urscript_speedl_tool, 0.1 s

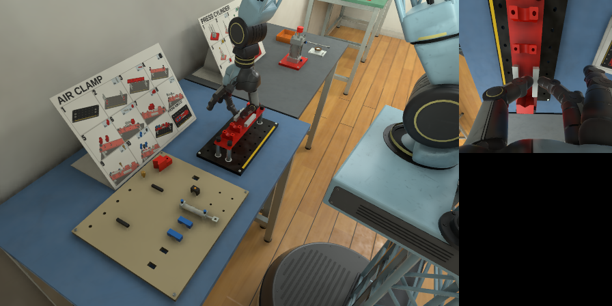R 63 590 839, -1 100 1, -87 -1 50, 7, tips 0 -16 176, 30 99 175, 0 14 178, -30 95 176. Camera 1547, 3 68 73, 100 -5 0

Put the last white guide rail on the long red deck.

speedl(in_tool([0.000, 0.001, 0.021, 0.00, 0.00, 0.00]), a=5)
rq_move(255)
set_thumb([0.000, 0.000, 0.000])
set_index([0.000, 0.000, 0.000])
set_middle([0.000, 0.000, 0.000])
set_ring([0.000, 0.000, 0.000])
